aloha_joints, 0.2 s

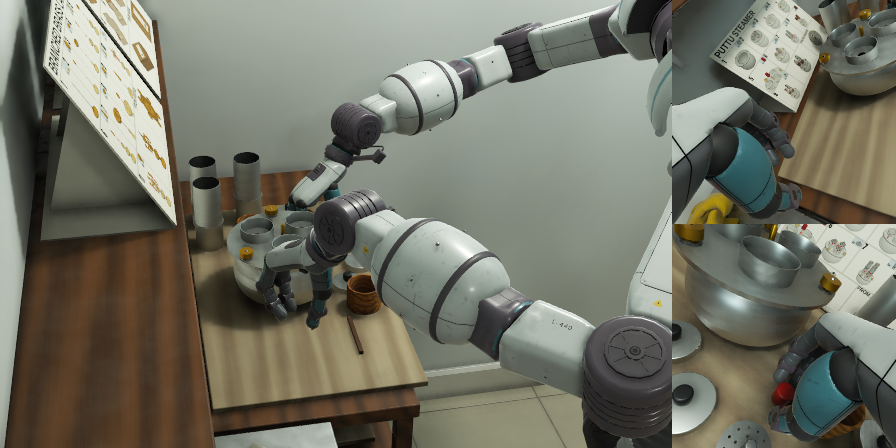R joints 59 50 -65 95 64 -44 9, 696 -190 34, -7 11 -99, 83 55 0, 29, tips 21 33 153, 34 83 155, 9 83 154. L joints 54 63 -44 111 65 -61 11, 660 304 206, 0 0 -100, -87 49 0, 33, tips 22 -31 153, 34 -84 155, 9 -84 154. Torso joints 539. Base. Camera 452 1608 1174, 10 -85 -52, -99 -12 1
[0.940, 1.095, -0.767, 1.939, 1.126, -1.058, 0.184, 0.27, 0.022, -0.031, 0.153, 0.034, -0.084, 0.155, 0.009, -0.084, 0.154, 1.033, 0.869, -1.132, 1.655, 1.124, -0.776, 0.151, 0.25, 0.021, 0.033, 0.153, 0.034, 0.083, 0.155, 0.009, 0.083, 0.154, 0.539, 0.000, 0.000, 0.000]

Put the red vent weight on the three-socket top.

[0.940, 1.095, -0.767, 1.939, 1.126, -1.058, 0.184, 0.27, 0.022, -0.031, 0.153, 0.034, -0.085, 0.155, 0.009, -0.084, 0.155, 1.033, 0.869, -1.132, 1.655, 1.123, -0.776, 0.151, 0.18, 0.021, 0.038, 0.153, 0.034, 0.078, 0.155, 0.009, 0.080, 0.154, 0.539, 0.000, 0.000, 0.000]
